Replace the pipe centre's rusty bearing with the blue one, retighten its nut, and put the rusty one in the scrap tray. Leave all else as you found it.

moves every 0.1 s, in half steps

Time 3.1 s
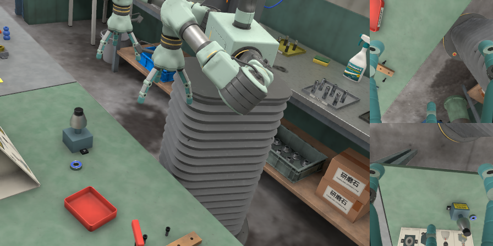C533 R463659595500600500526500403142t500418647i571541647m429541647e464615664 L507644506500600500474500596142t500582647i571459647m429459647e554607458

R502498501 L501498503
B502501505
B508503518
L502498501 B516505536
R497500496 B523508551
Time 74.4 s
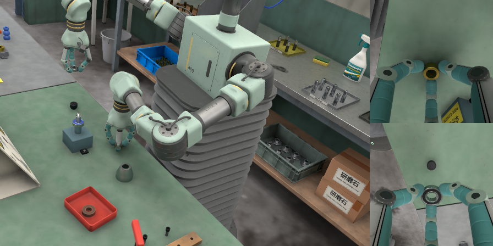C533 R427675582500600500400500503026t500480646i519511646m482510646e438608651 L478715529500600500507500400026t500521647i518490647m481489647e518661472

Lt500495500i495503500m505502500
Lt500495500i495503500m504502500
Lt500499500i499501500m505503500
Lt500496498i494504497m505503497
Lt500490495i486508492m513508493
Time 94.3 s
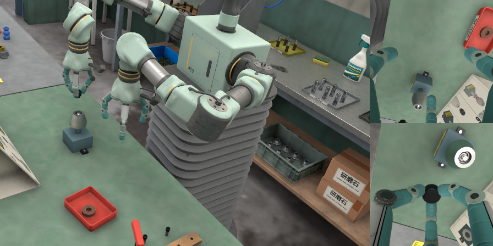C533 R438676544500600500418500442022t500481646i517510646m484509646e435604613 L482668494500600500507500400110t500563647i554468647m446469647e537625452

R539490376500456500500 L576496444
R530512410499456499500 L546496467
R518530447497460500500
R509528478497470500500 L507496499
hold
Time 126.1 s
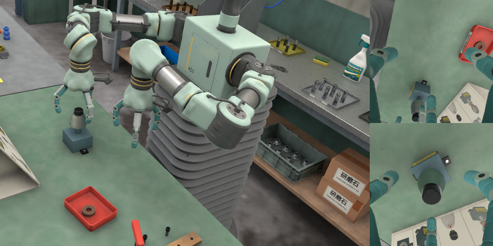C533 R443683526500600500468500405107t500438647i553531647m448531647e433632595 L492668487500600500507500400110t500563647i554468647m446469647e547625447

hold
Rm499500500
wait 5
R501494501
R501488501
R501468501500498500500
R500446506500496500500
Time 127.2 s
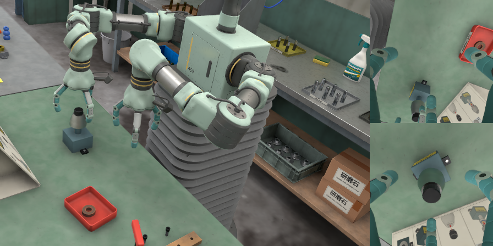C533 R443682526501600500468500405110t500437647i555531647m446531647e433631595 L492668487500600500507500400110t500563647i554468647m446469647e547625447

R495428524500494500500
R489422546500494500500
R479434582500492500500
R469452613500492500500
R463474632500492500500
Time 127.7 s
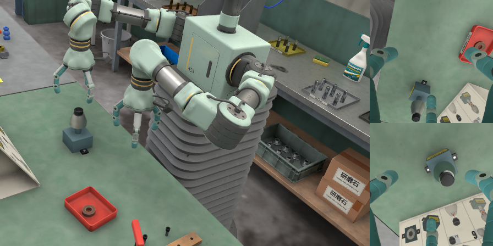C533 R440669536500600500473500404110t500437647i555531647m446531647e432622605 L492668487500600501507501400110t500563647i554468647m446469647e547625447

R463488635500494500500
R468496617500494500500
R477498591500494500500
R488498556
hold
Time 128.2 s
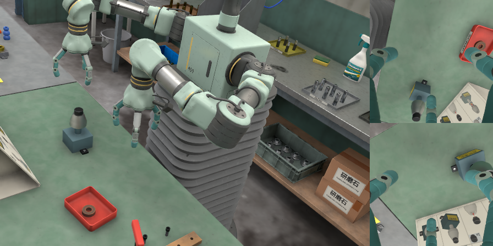C533 R434668558500600499477499403110t500437647i555531647m446531647e430622628 L492668487500600500507500400110t500563647i554468647m446469647e547625447

R500498508
hold
hold
hold
hold
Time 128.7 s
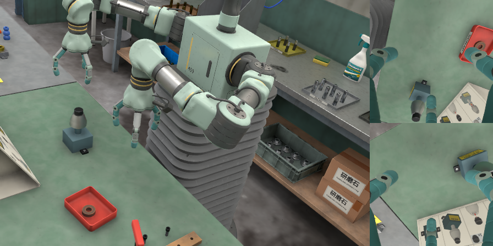C533 R433668559500600500477500403110t500437647i555531647m446531647e431622629 L492668487500600500507500400110t500563647i554468647m446469647e547625447

hold
R503496500
hold
hold
hold
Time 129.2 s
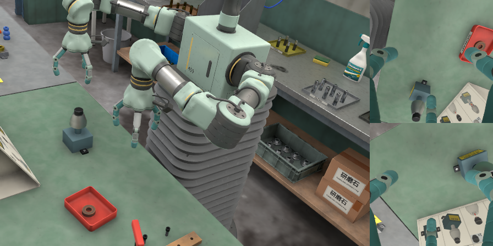C533 R433667559500600500477500403110t500437647i555531647m446531647e431622628 L492668487500600500507500400110t500563647i554468647m446469647e547625447

R503498500
done
